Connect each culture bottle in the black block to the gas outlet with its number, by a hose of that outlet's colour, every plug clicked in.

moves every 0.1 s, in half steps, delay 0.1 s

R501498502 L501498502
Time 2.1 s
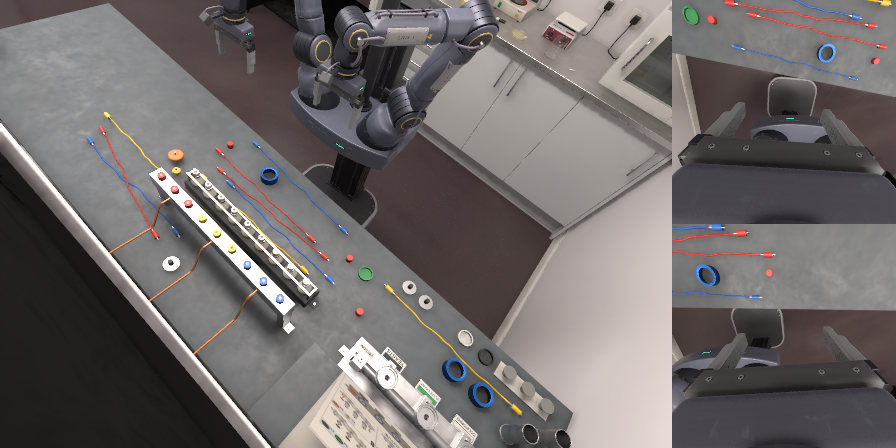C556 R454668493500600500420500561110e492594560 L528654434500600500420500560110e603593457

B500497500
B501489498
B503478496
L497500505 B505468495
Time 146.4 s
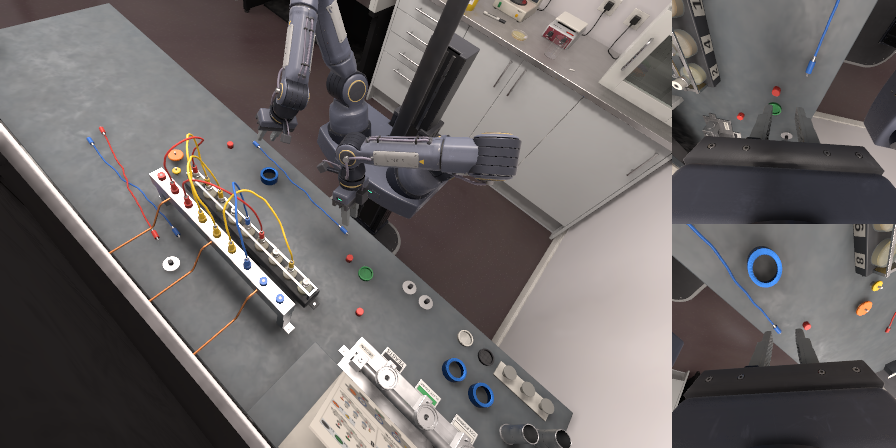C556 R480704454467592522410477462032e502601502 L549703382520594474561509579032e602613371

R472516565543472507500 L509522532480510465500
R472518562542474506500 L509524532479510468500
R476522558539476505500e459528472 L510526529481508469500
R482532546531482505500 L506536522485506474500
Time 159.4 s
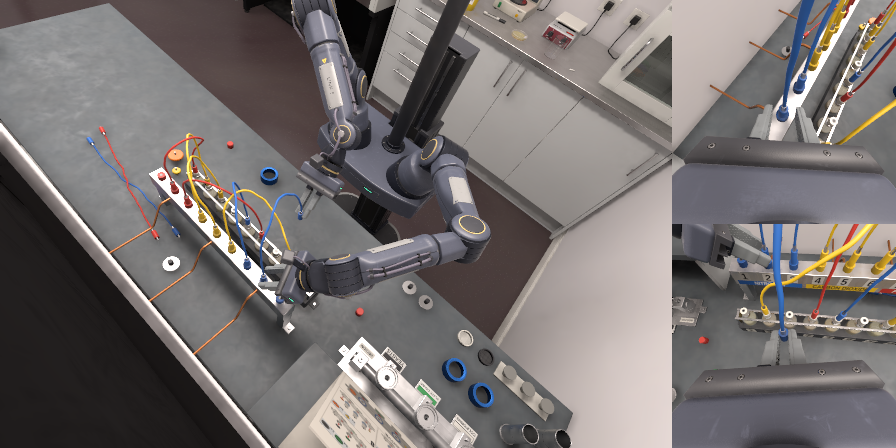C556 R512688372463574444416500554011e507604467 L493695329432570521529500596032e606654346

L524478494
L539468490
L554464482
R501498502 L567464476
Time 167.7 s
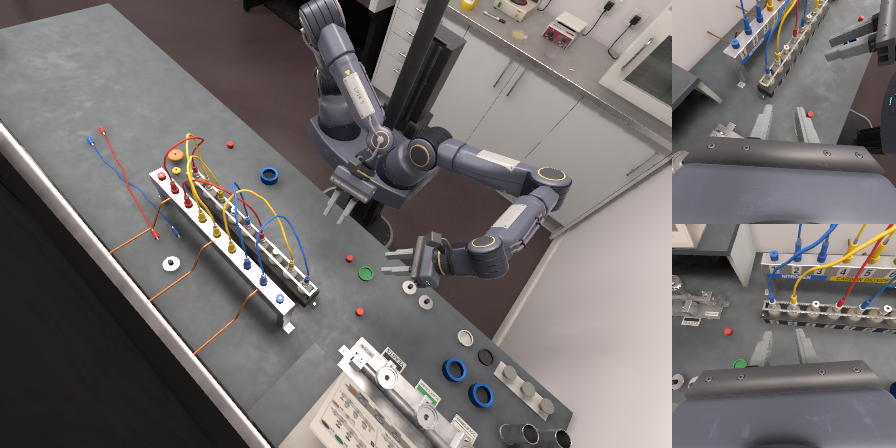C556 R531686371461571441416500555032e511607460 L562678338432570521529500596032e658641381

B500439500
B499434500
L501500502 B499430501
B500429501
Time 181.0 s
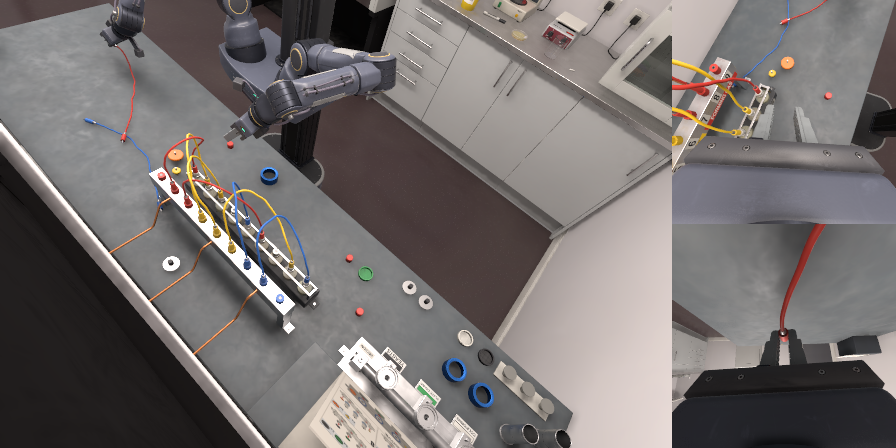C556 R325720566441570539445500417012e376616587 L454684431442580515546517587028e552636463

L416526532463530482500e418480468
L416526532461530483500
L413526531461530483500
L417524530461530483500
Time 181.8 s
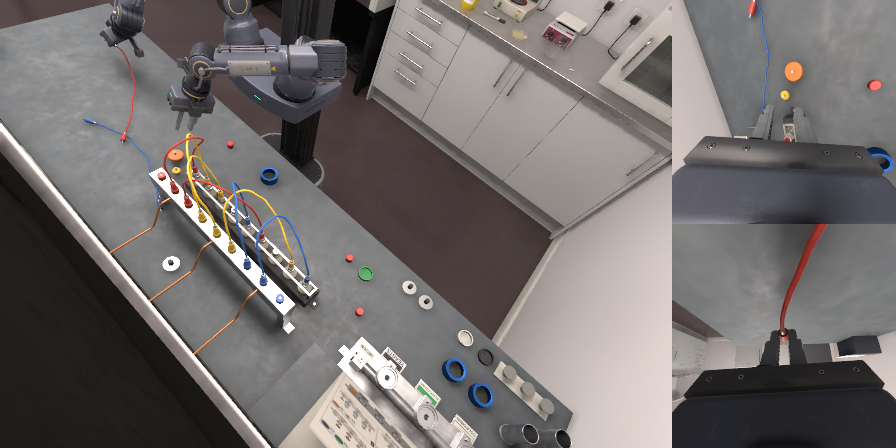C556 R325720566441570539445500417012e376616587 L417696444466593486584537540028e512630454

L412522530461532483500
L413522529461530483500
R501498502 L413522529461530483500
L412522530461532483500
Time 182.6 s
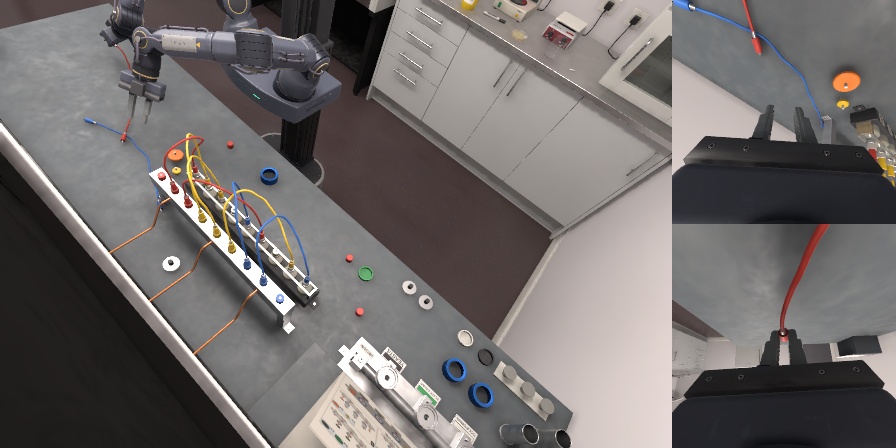C556 R325720566441571539445500417012e376616587 L378706456474582449596518480028e464638466

L423526525468528485500
L439534519474522488500
L458544513481516493500
L480556507490508498500e471542512
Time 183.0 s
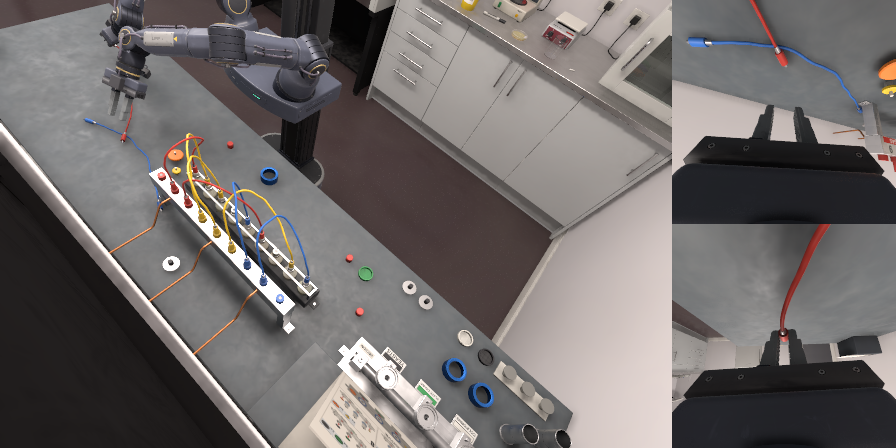C556 R325720566441571539445500417012e376616587 L363713461472572437592501460028e449645477

L494562502497504500500e482544500
L502554499
L503542500
L503522500
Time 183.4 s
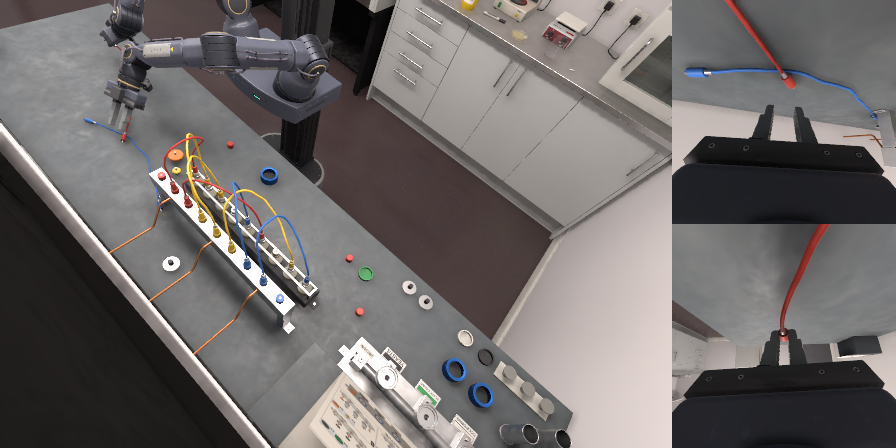C556 R325720566441571539445500417012e376616587 L361725461470571436591499458028e446652477

L503510500
hold
hold
hold
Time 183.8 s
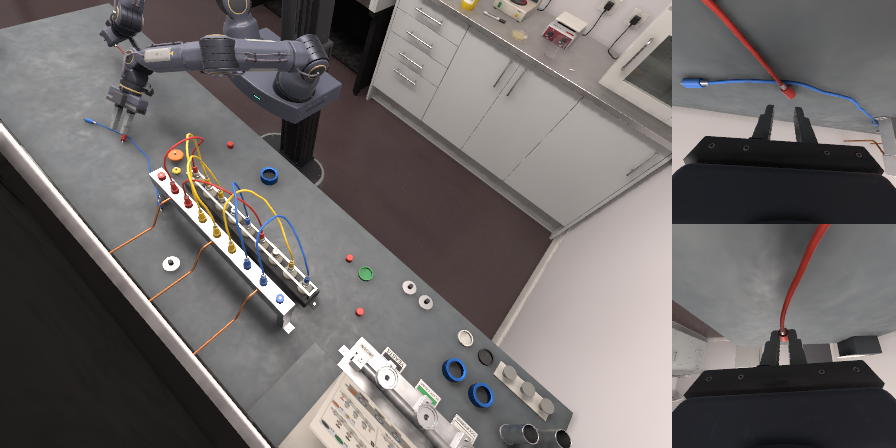C556 R325720566441571539445500417012e376616587 L361727461470571436591500458028e446653477

hold
hold
L504498499
L506498498
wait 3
L503504500
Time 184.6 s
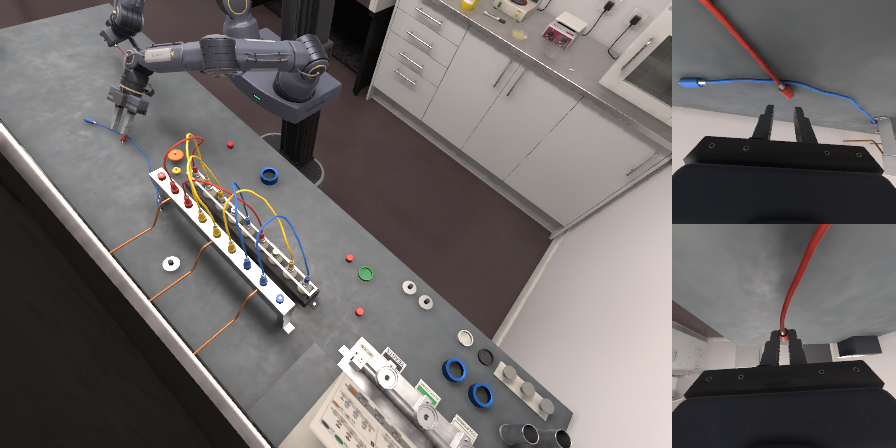C556 R325720566441571539445500417012e376616587 L361727461470571436591500458028e446653476

L503510500
L504518499
L506524500
L506526500
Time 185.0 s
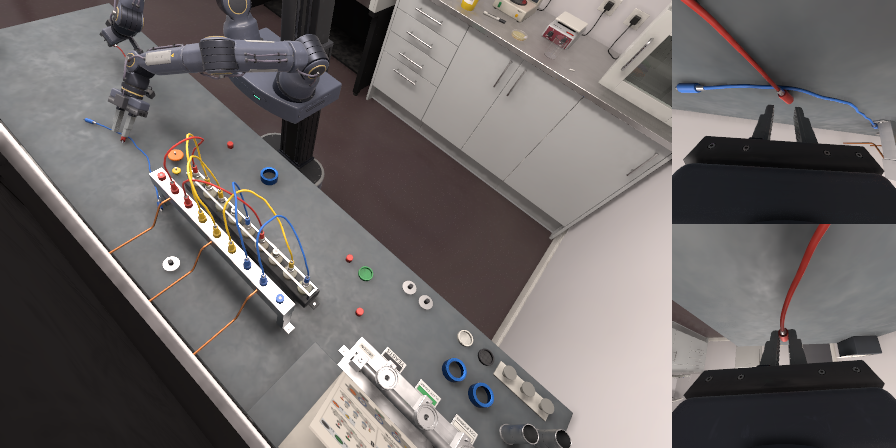C556 R325720566441571539445500417012e376616587 L361730461470571436591500458028e446654477

L503524500
L502516499
L503508500
hold
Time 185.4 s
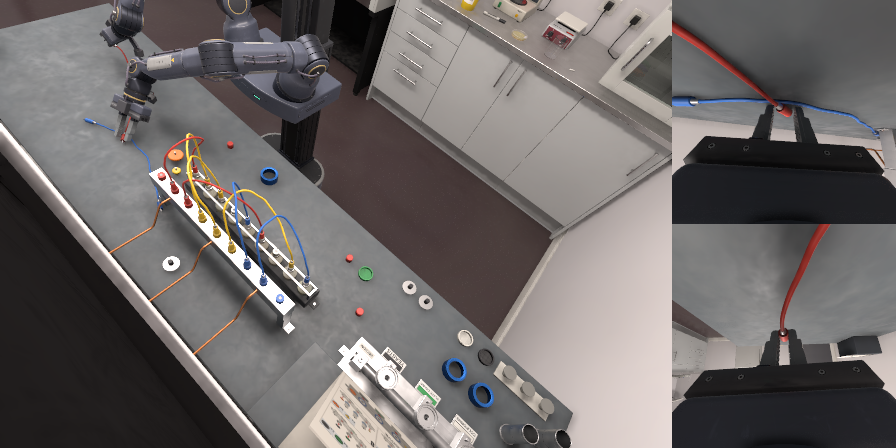C556 R325720566441571539445500417012e376616587 L362735461470571436591500458028e445656477

hold
hold
L501498502500498500472
hold
hold
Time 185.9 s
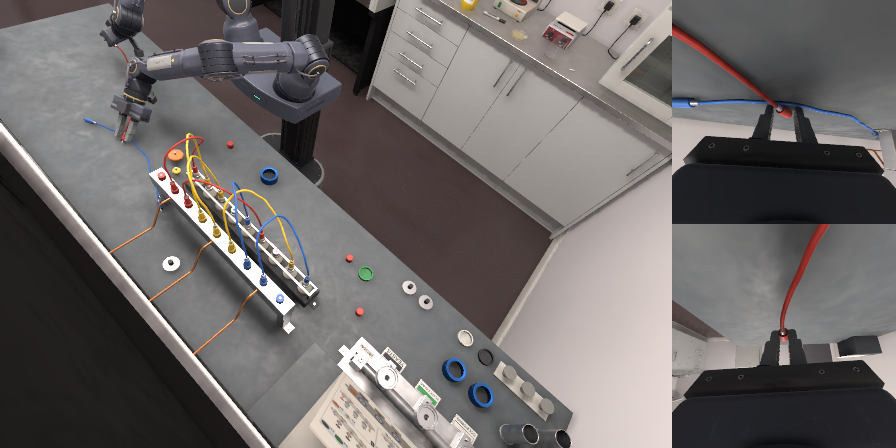C556 R325720566441571539445500417012e376616587 L361735461471571436591500458027e445657477

hold
hold
hold
hold
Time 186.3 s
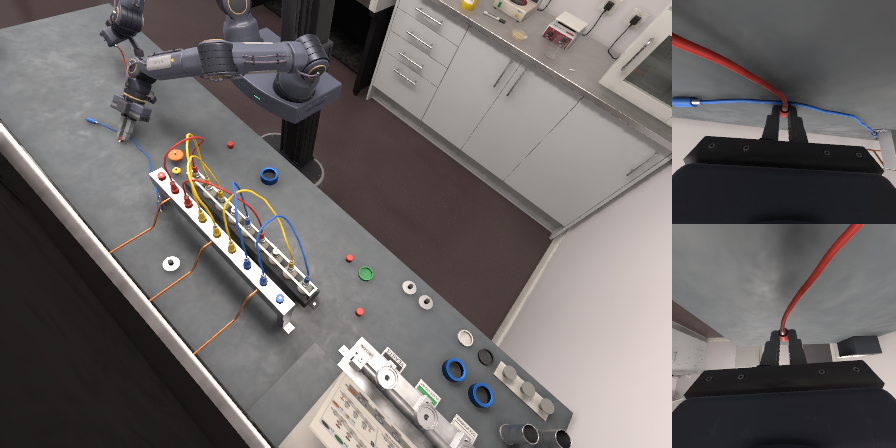C556 R325720566441571539445500417012e376616587 L361735461471571436591500458011e445657477

hold
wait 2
R503498500497500497500 L503492500504502499500e505504490
R506498498493500492500 L504484505507502496500
R508494493488500484500 L506470510517500493500
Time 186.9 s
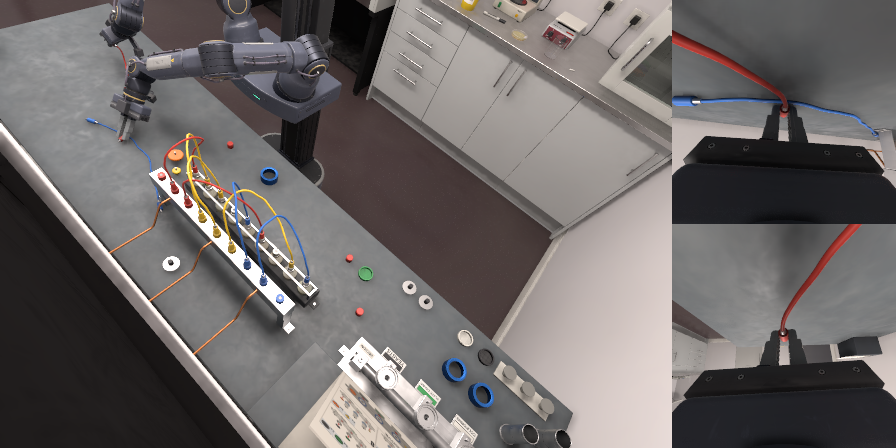C556 R325720566443573538445500417012e377615588 L362734461471573438591500458011e446656476

R511488491484500476500 L509458519526498487500
R512472484479500468500 L514444531535498485500
R516458478475500463500 L520440547541500483500
R519446473473500460500 L525434555542500481500
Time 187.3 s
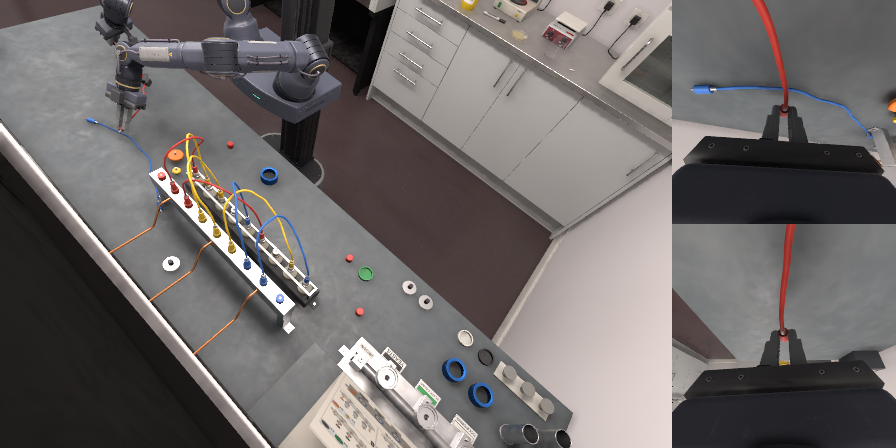C556 R327715563461588527444500417012e381611597 L364723468480588457591500458011e449651474

R522438470473500460500 L527434561545498482500e509490495
R525442470474502464500 L532444554539492487500e511496491
R528450468475502469500 L534450542534484494500
R532462467480504475500 L538462525528474505500
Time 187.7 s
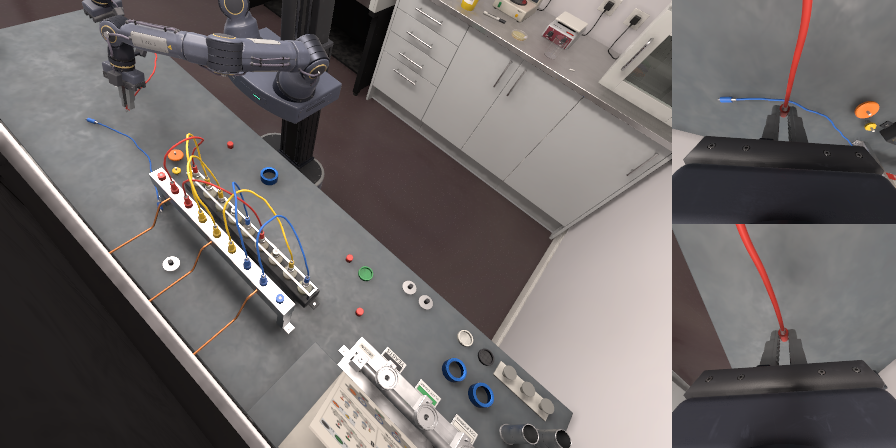C556 R331705557483598510444499417012e385609603 L369712478490598481593502462011e451649473

R533476468484508482500 L539478511521464511500
R536482468487510488500 L540484503517458517500
R536486468488510489500 L540484500514454519500
R536488468488510489500 L541486496512454519500
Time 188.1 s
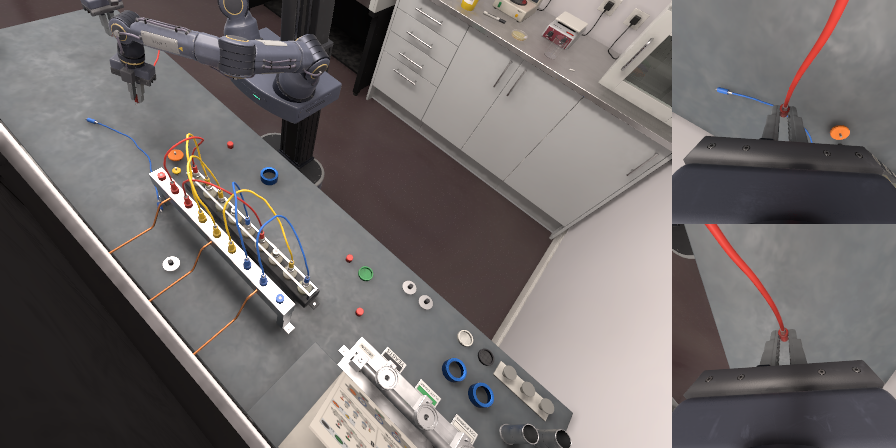C556 R338700550496600499439497421012e386608605 L377707480484598492598515490011e460645466

R536488468487510488500 L541486496512454519500e560482468
R536486468485510489500 L541486496512454519500
R536486468486510491500 L540486494513454521500
R536486468488510489500 L540486494514454519500
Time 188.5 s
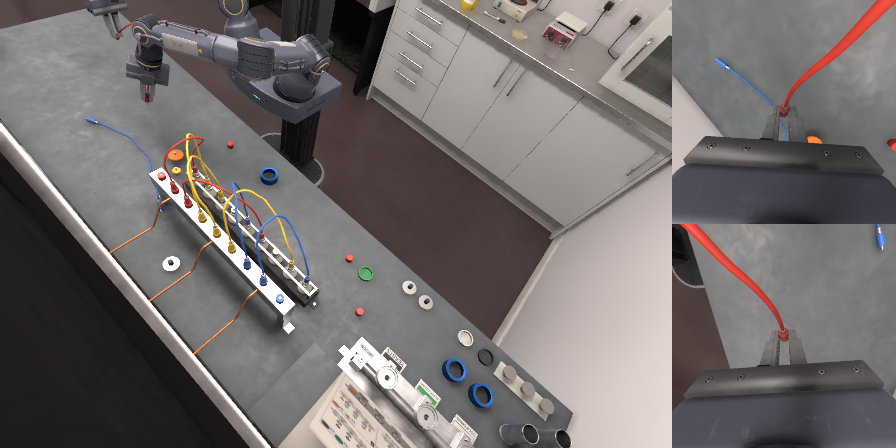C556 R346697542504599488432494427012e388607606 L386704479471595493591530528011e477638458

R536486465488510489500 L541486496514454519500
R535486467488510489500 L539486495512454519500
R535486470485510489500 L540484494512454519500e555472496
R535486470485510489500 L543484494513454518500
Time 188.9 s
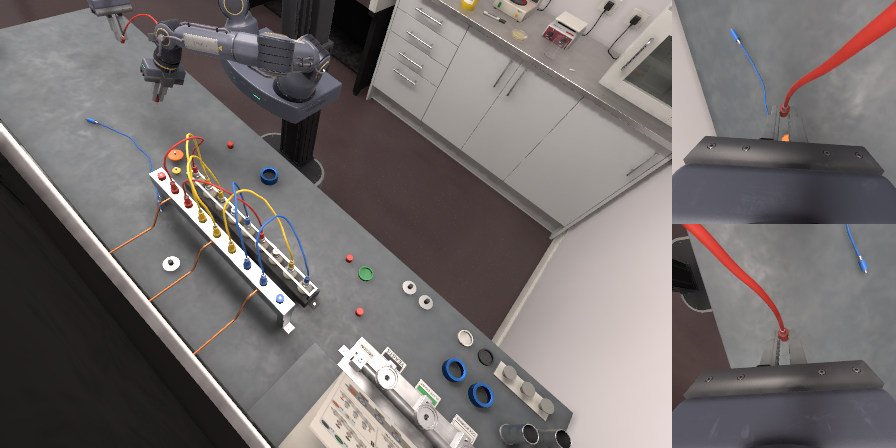C556 R352695536510597480427494432012e388606606 L393702478461592490574537556011e486633457

R535486470488510489500 L542486493513454518500
R535484467488510489500 L542486493512454519500
R533484468486510491500 L540486494513454521500
R535484470486510491500 L542486493513454521500e546470516
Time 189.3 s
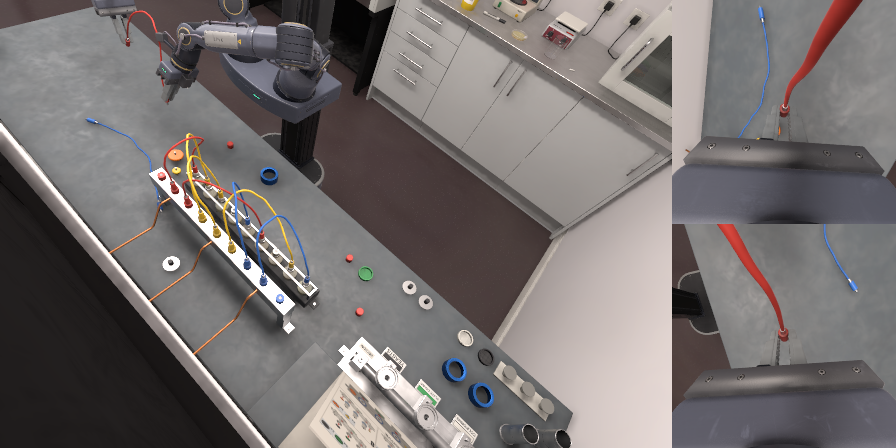C556 R359692529516594470422493438012e390605606 L402699476453587484545540580011e498625459

R535486470488510489500 L543484491513454518500e543472518
R535486467487510488500 L543484491513454518500e540470524
R533486468487510488500 L542484493513454521500e537468526
R532484469486510491500 L542486493513454521500e532472525
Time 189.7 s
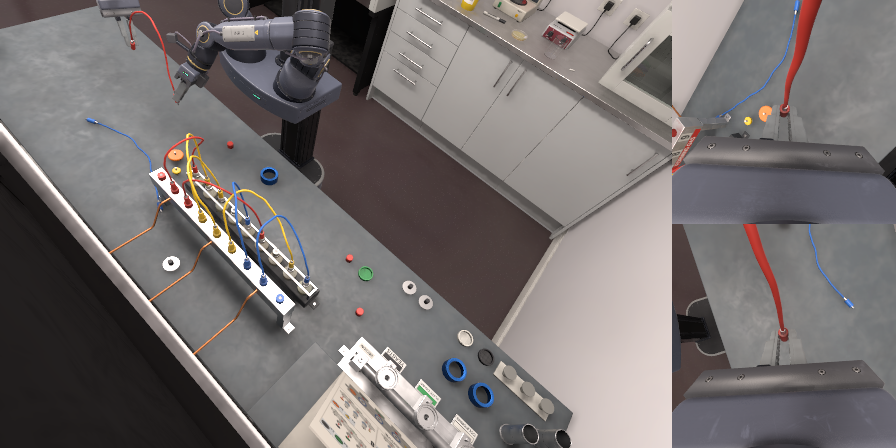C556 R367689521521589459416495445012e391605607 L411696474447581474505534594011e510617465

R532484469486510491500 L544486493512454519500e531474526
R535484470488510489500 L544486493512454519500
R533484468488510489500 L544486493512452519500
R533484468486508491500 L543486491514454519500
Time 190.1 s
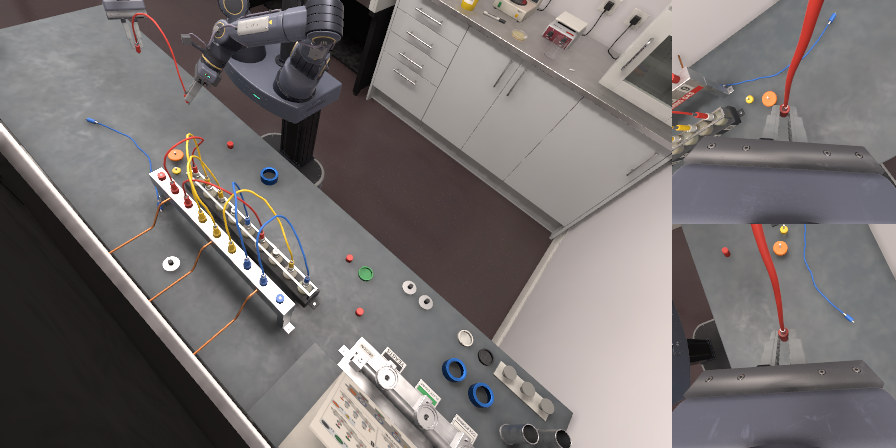C556 R373686514524583449412496452012e392604607 L421693473447576462469524592011e516611471

R533486468485508489500 L543486491514454519500
R532484469487510488500 L544486493512454519500
R532484469488510489500 L544486493512454519500
R530484474488510492500e495504504 L542488493510458518500
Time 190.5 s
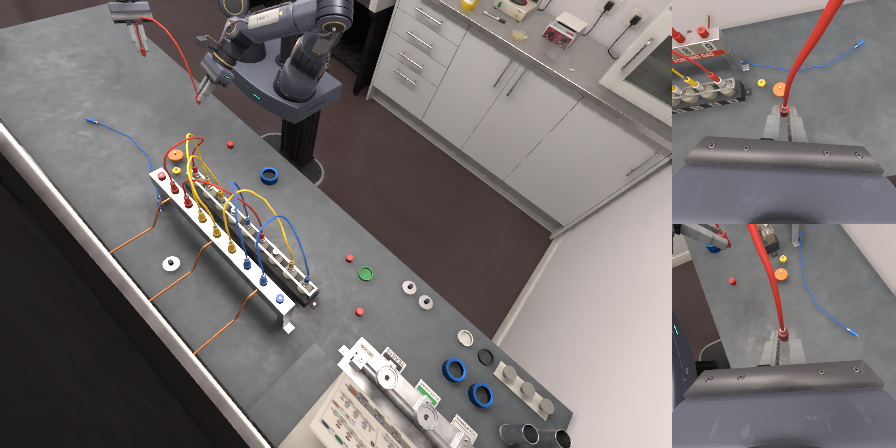C556 R380683507527575440409499459012e392604608 L430690471451572452438509578011e521606478

R527486476489508491500 L537490494510462515500
R518490484492506494500 L527492497508474512500
R514494488495504497500 L517494498504482507500
L510496499503492503500
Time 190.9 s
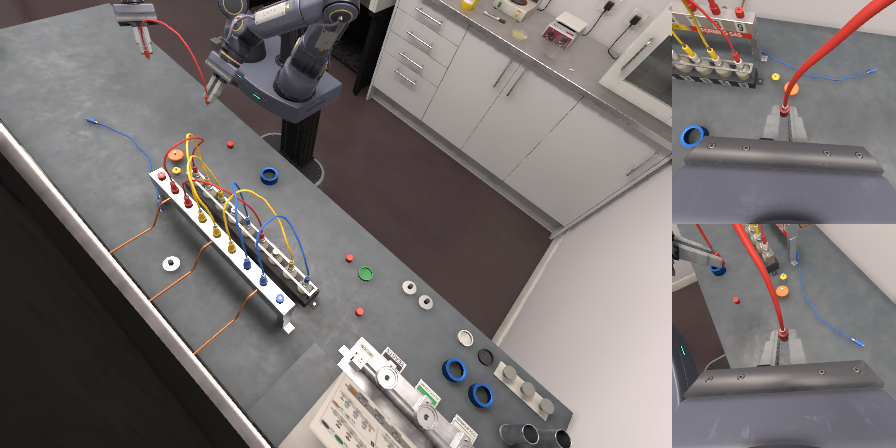C556 R384681503527570434407501463012e391605608 L435689470455571446422499563011e524603482

hold
hold
hold
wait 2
R504498499 L500500503
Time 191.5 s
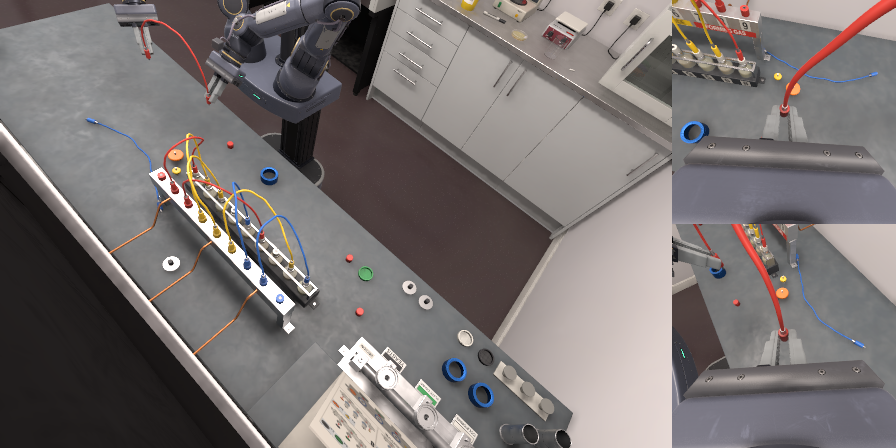C556 R384681503527570434407501463012e391605608 L436688470455571446422498562011e524603483

hold
hold
hold
B500501500
B500506500
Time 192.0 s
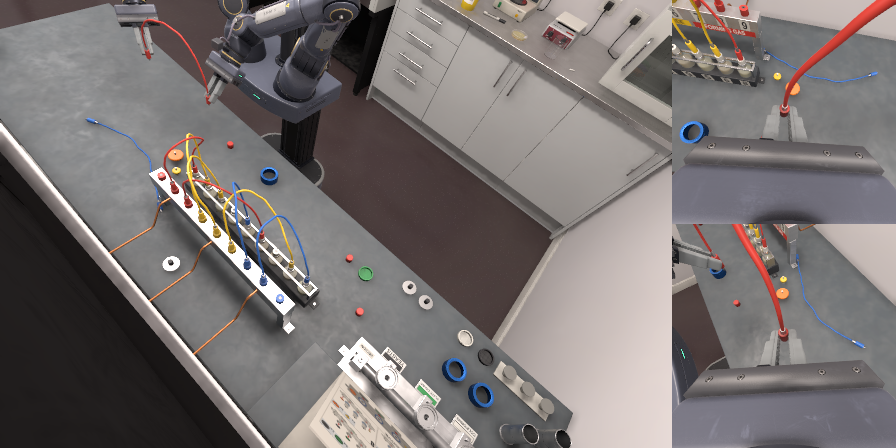C556 R384681503527570434407501463012e391605608 L435689470455571446422498562011e524603482

B500516500
B500529499
B500540499
B500549499
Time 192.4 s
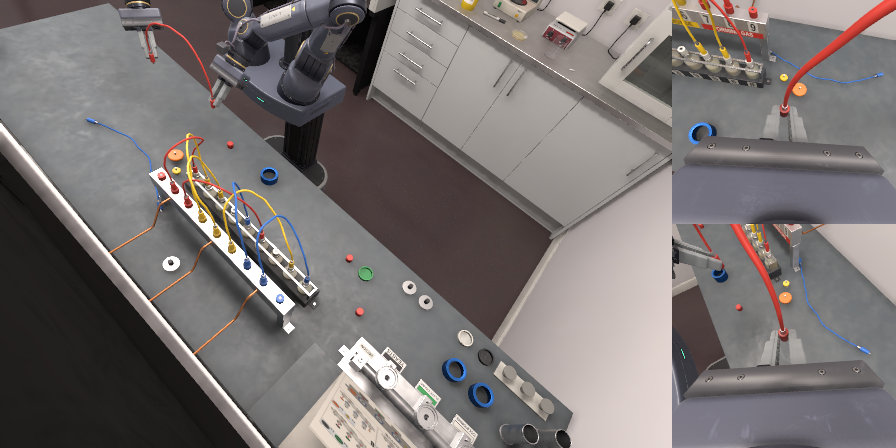C556 R392681496527570434407501464012e399605601 L443689463456571446422499562011e532603475

B500555499
B500563499
B500565499
B500568499
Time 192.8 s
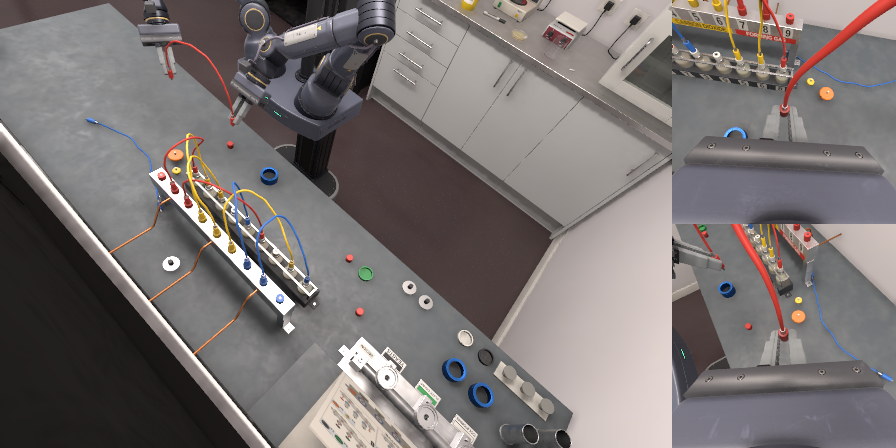C556 R408681481526570434407501464012e413605589 L459689448455571446422499563011e545603463

B500566499
B500563499
B500558499
B500551499
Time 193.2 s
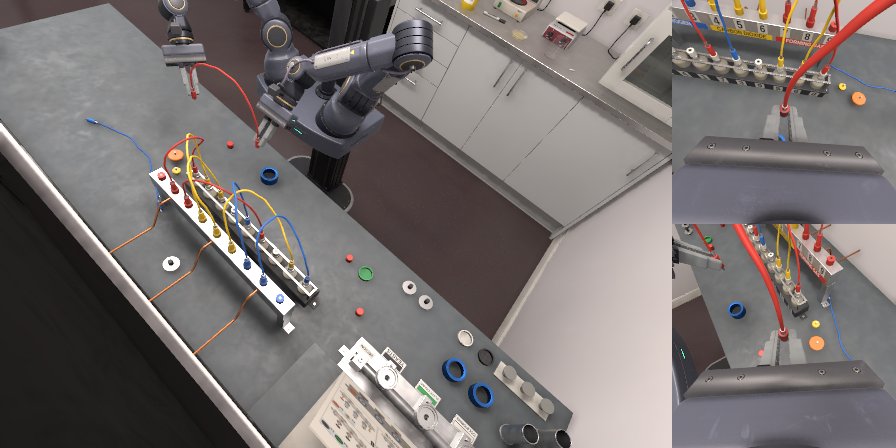C556 R431681460526570434407501464012e438605566 L482689427455571446422498563011e570603439

B500543499
B500533499
B500520499
B500509500
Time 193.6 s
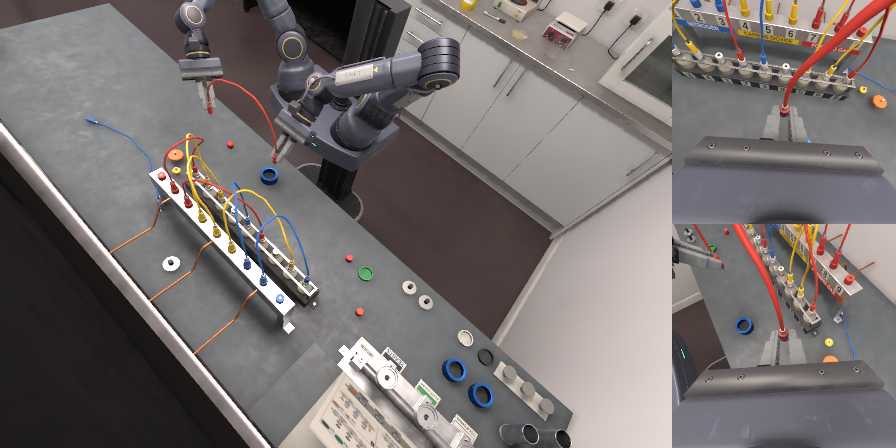C556 R442681450526570434407501464012e449605556 L493689417455571446423498563011e580603429

hold
hold
hold
hold
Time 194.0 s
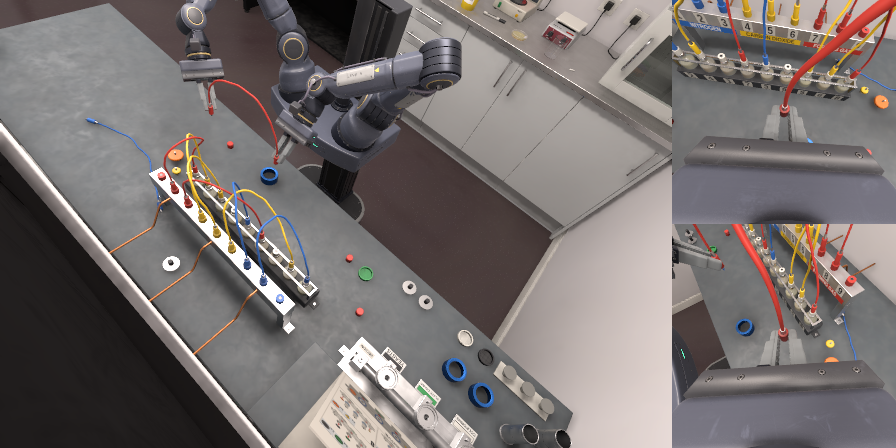C556 R441681451526570434407501464012e449605556 L492689417455571446422499563011e581603429

R495498491500504500500 L495498491500494500500
R483498480500512500500 L483498480500488500500
R467500462500520500500 L467500465500480500500
R455502446500524500500 L459502453498476501500
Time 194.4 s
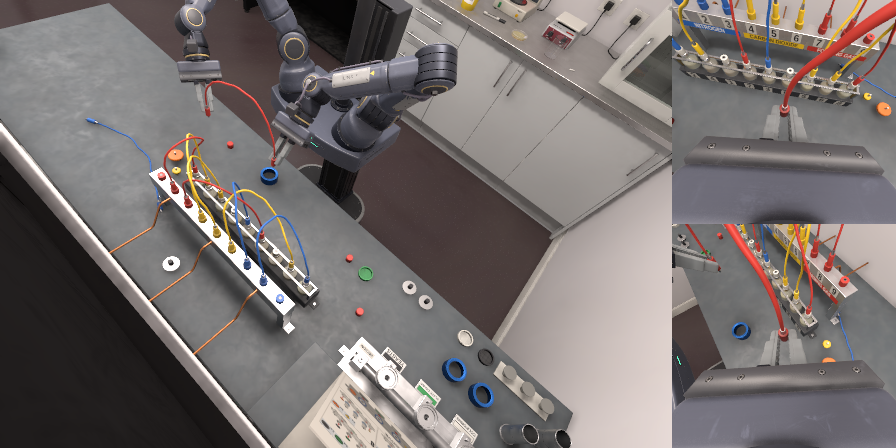C556 R438681446521570432404501472012e448605553 L489689412460571443417499556011e575606423

R445502434500524500500 L456504450498476501500
R441502427500522500500 L460504455500478500500
R442504425500514500500 L470508465500486500500
R445508426498506501500 L479512476498494501500
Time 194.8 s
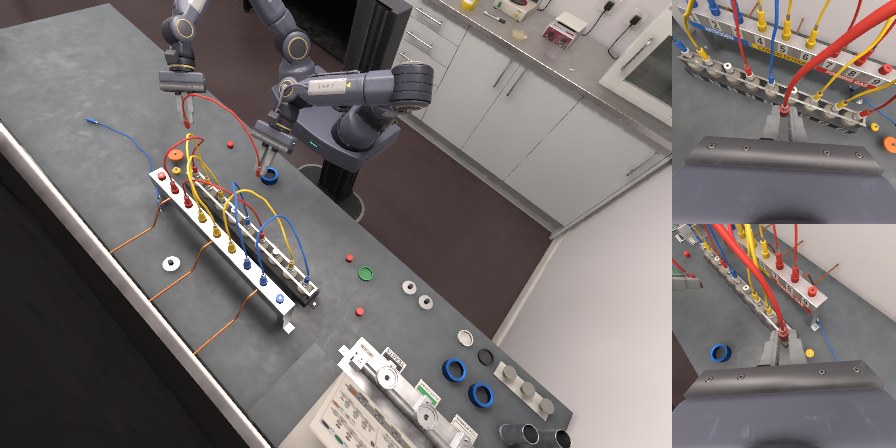C556 R427682432511570430401502486012e443608544 L480690403469572437410499544011e565611416

R448510426 L484512482498498501500
R453510429 L484514485
R465510433501502502500 L480520477e480528477
R477510435 L476528473e476534473
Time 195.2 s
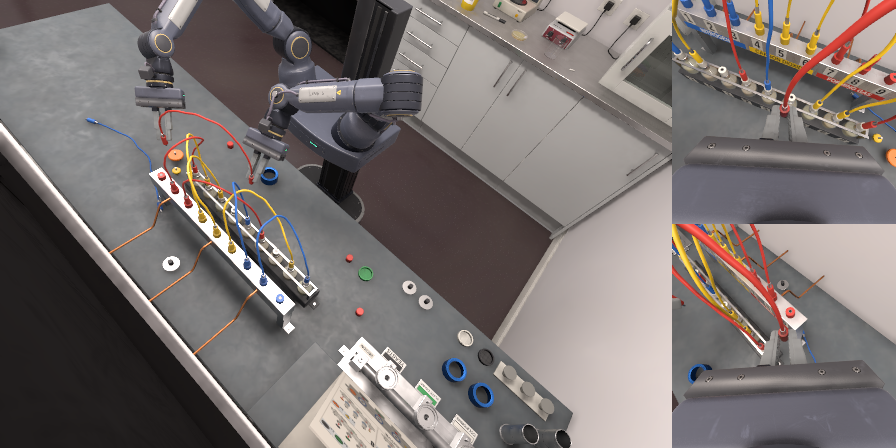C556 R416684417510570430401501487012e435616530 L476693399470571437409499542011e560615413

R494512442 L471532467
R505512451 L467534465
R508514461 L469536468
R510516469 L476532473
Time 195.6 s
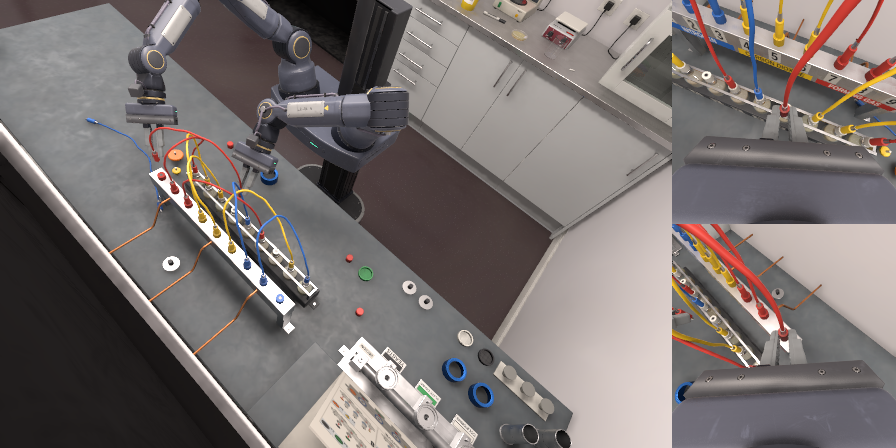C556 R414688404509571430401501488012e434622516 L469702391470571437409499542011e553624407

R511518479 L483526480
R509514489 L489518488
R506508498 L495512497
R503504500
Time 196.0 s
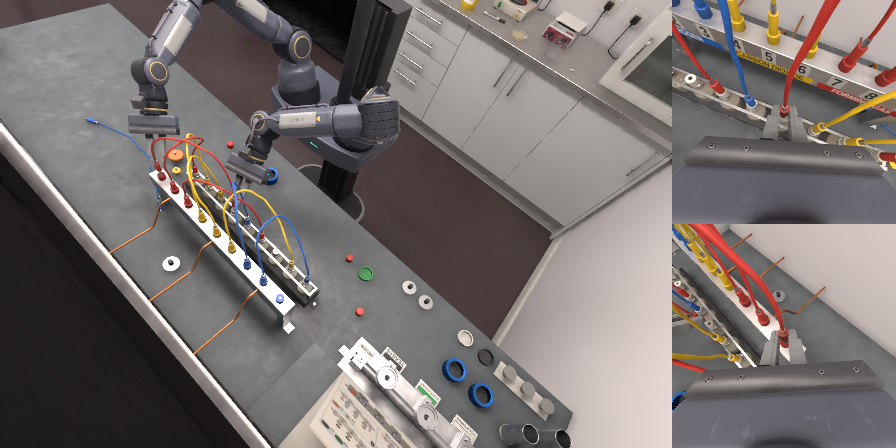C556 R416691400509571430401501488012e433624513 L466706388469571437409499542011e550627405

L501502502
L501500502
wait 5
R503498503
hold
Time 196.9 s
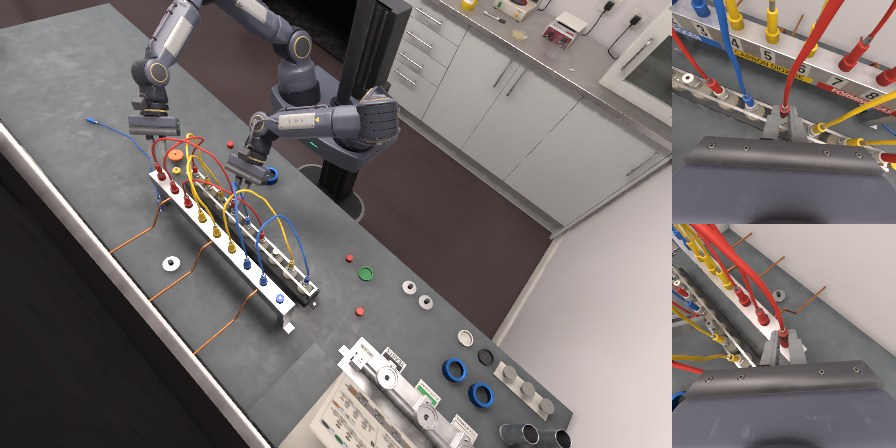C556 R416691400509571430401501488012e433624512 L466707388469571437409499542011e550628405

hold
hold
R500500503 L501502502500500497500
R500504503497500500500 L501506502500500494500
R500510503 L501510502500500494500
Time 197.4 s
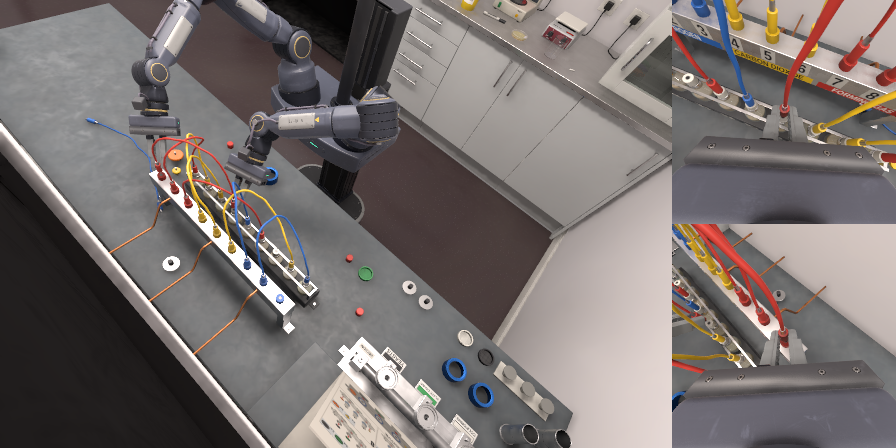C556 R416692401509571430401501488012e433624513 L466707388470572437409500542011e549628405

R500514503 L501512502502500496500
R503518503 L503516500
R503524503503500500500 L503520500503500497500
R500532506507500499500 L504526499505500496500
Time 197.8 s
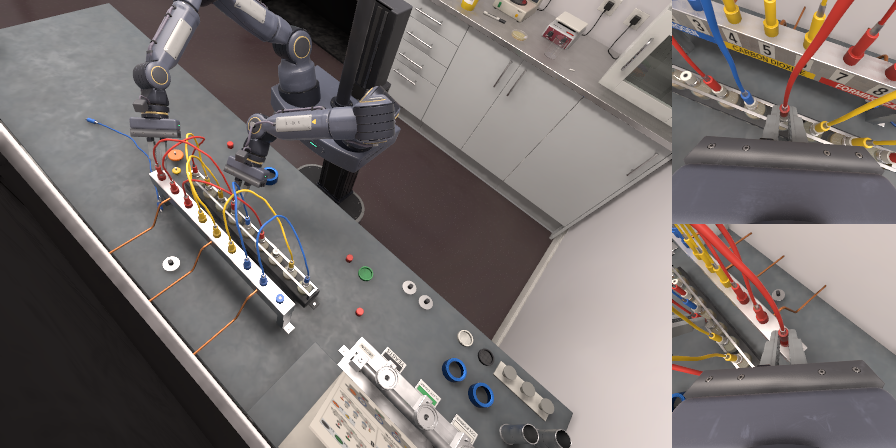C556 R416694401509569429401501488012e432626513 L466709388472573437409502542011e548629404

R500540506510498499500 L507534499507498496500
R501548507511498498500 L507540499
R499554508513500499500 L507544499509498495500e495528486
R499552508 L509540498509500492500
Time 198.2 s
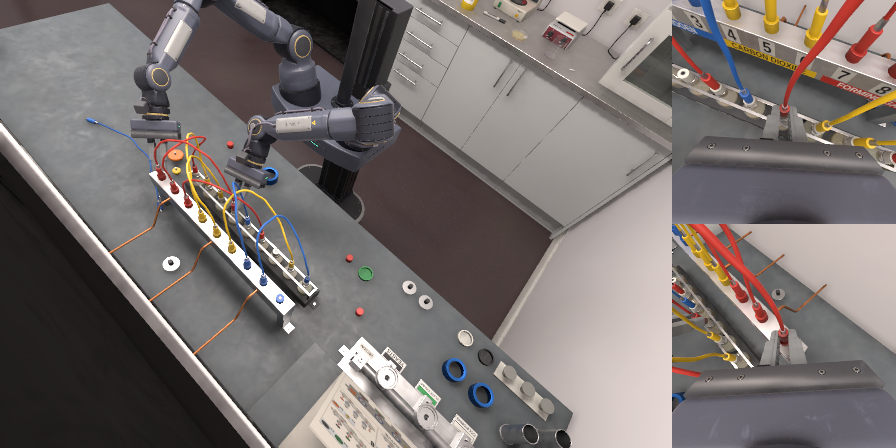C556 R416696400509569429401501488012e431627512 L466711388472572437409501542011e547631403

R499546508
hold
R499544508 L509536498
R501534507511498498500 L507528499506498495500
R500522506507498499500 L506518500505498496500
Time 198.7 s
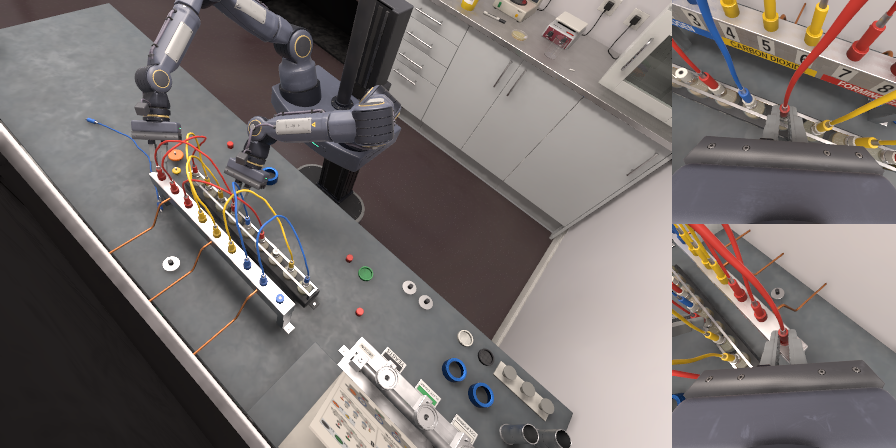C556 R416696400509569429401500488012e431627512 L466711388472573437409501542011e547632403

R501508504504500499500 L503506500503500497500
R501496504502500499500 L501496502500500500500
R503492503500500500500 L501494502
hold
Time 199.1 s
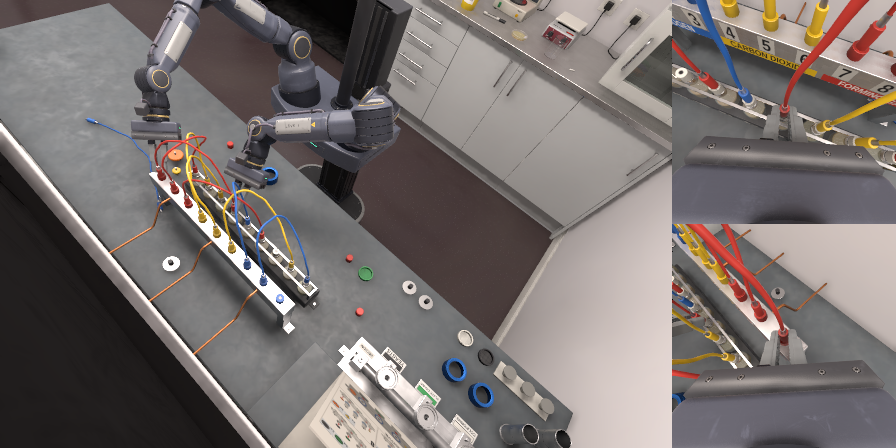C556 R416696400509570429401501488012e431627513 L466711388472573437409502542011e547631403

hold
hold
hold
R501492504500500500520 L501494502497500500521
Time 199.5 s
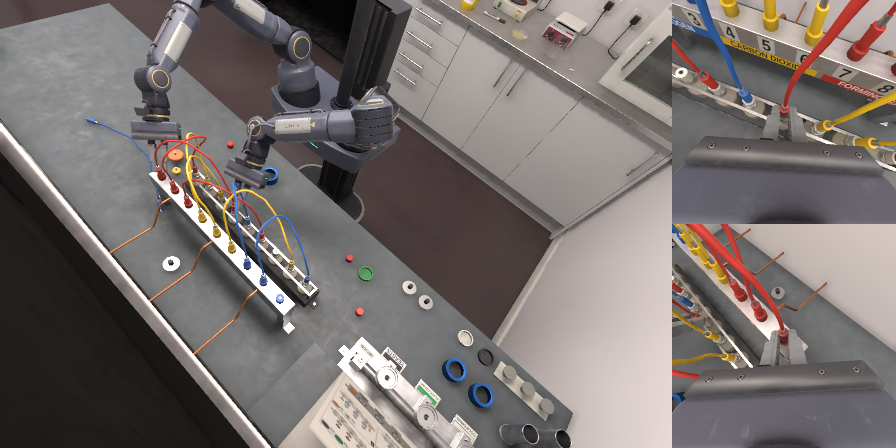C556 R416696400509570429401501488012e432626513 L466711388472573438409502542011e548630404

hold
L501494502498500501500
hold
hold
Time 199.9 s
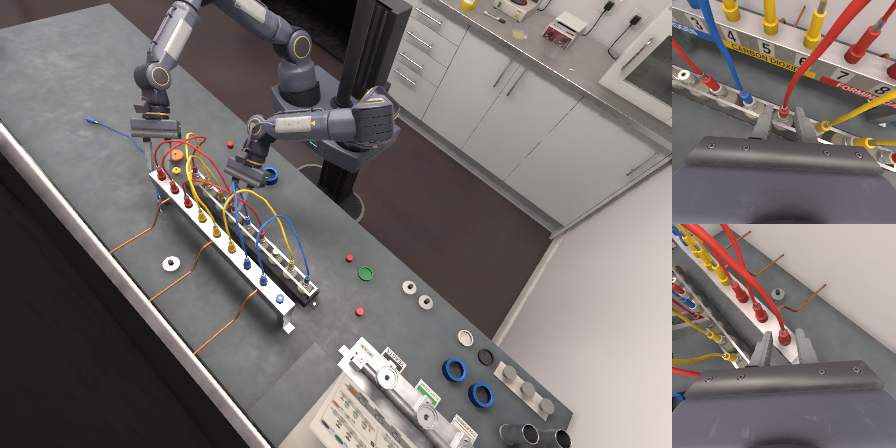C556 R416695401509570429401500488032e432625513 L466710388472572437409502542032e548630404

hold
hold
R502496506 L504496505
R501492510 L506490510
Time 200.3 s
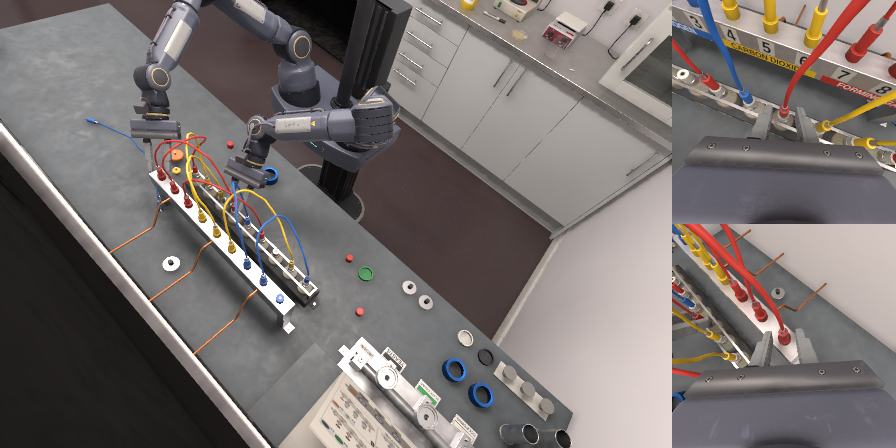C556 R416695401509570429401501488032e432626513 L466711388472572437409502542032e548630404

R500482518 L510480518
R497474527 L514472525
R494468535 L525464531
R493466543 L534456539
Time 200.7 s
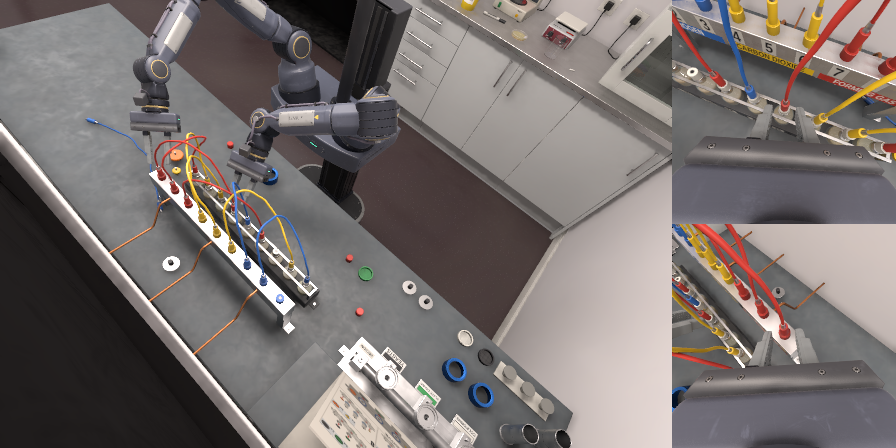C556 R415690406509570429401501488032e433622518 L469705393472572437409502542032e550625406

R495462549 L544450544
R498464555 L550450544e541460525
R514470565 L548456540e541464525
R532478573 L543462537e535468525
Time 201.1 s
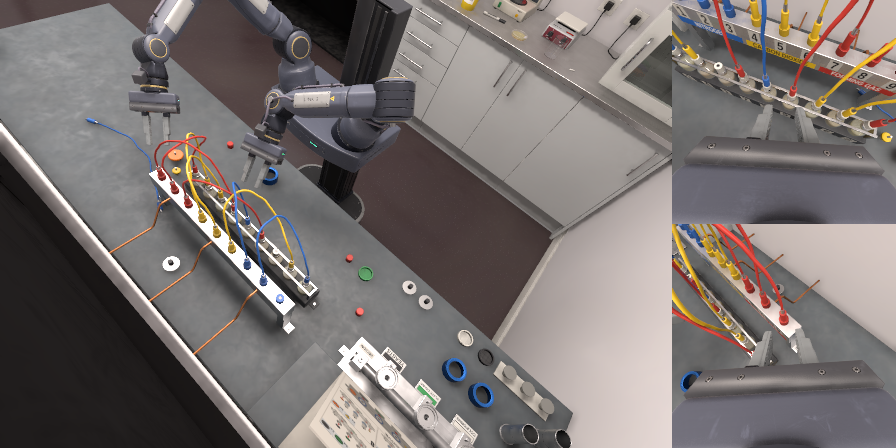C556 R414684416509570429401501488032e434618526 L477696401472572437409502542032e557618411

R551484583 L536470535
R564490588 L529478530
R571494590 L527482527
R571494590 L527480527
